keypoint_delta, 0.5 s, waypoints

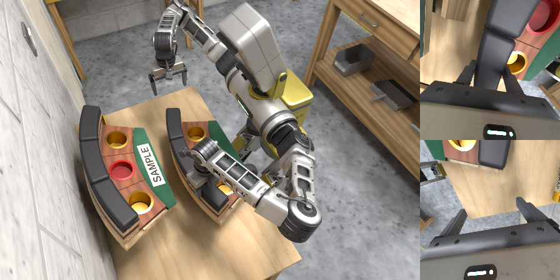R -158 859 868, 0 100 0, -90 0 -43, 110. L -15 908 463, 0 100 0, 77 0 64, 58. Base. Camera 1052, 0 81 58, 100 0 0

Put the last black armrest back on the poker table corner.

R500500500 L500500500512499510488499490 B500500500
